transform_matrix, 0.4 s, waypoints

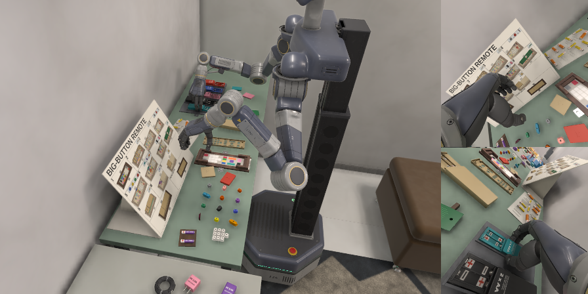R 511 -201 30, 2 1 -100, 1 100 1, 31, tips 16 23 124, 24 69 125, 7 69 126, -10 43 56, -22 42 51. L 389 328 204, 1 0 -100, -99 10 -1, 60, tips 15 -9 124, 21 -84 126, 4 -84 125, -12 -85 122, -28 -87 109. Base. Camera 164 1177 915, 13 -76 -63, -98 -19 3
right matrix: -1.000 0.013 0.020 0.511 0.013 1.000 0.012 -0.201 -0.020 0.012 -1.000 0.030; gripper: 0.031; thumb: 0.016 0.023 0.124; index: 0.024 0.069 0.125; middle: 0.007 0.069 0.126; ring: -0.010 0.043 0.056; little: -0.022 0.042 0.051
left matrix: -0.105 -0.994 0.008 0.389 -0.995 0.105 0.004 0.328 -0.005 -0.007 -1.000 0.204; gripper: 0.060; thumb: 0.015 -0.009 0.124; index: 0.021 -0.084 0.126; middle: 0.004 -0.084 0.125; ring: -0.012 -0.085 0.122; little: -0.028 -0.087 0.109
base: 0.000 0.000 0.000

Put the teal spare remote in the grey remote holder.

right matrix: -1.000 0.012 0.020 0.511 0.013 1.000 0.011 -0.200 -0.020 0.012 -1.000 0.026; gripper: 0.017; index: 0.024 0.068 0.125; middle: 0.007 0.068 0.126; ring: -0.010 0.044 0.056; little: -0.021 0.041 0.052
left matrix: -0.105 -0.994 0.008 0.389 -0.995 0.105 0.002 0.328 -0.003 -0.007 -1.000 0.204
